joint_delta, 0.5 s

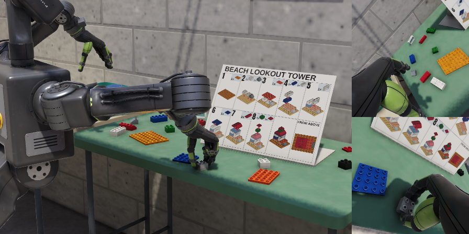R joints 105 52 -119 120 50 -59 82, 485 -197 22, 1 1 -100, 100 2 1, 31, tips 15 23 124, 24 69 125, 6 70 125, -10 40 66, -22 39 60. L joints 102 73 -61 123 87 -98 47, 393 303 262, 0 0 -100, -100 0 0, 96, tips 15 12 123, 21 -106 124, 4 -106 125, -13 -107 122, -28 -104 102. Torso joints 287. Base. Camera -465 -1394 564, 56 79 -25, 81 -58 -1

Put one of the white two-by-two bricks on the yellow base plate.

R500500500500500500500481t501518496i499490498m500491497r500500497l501500498
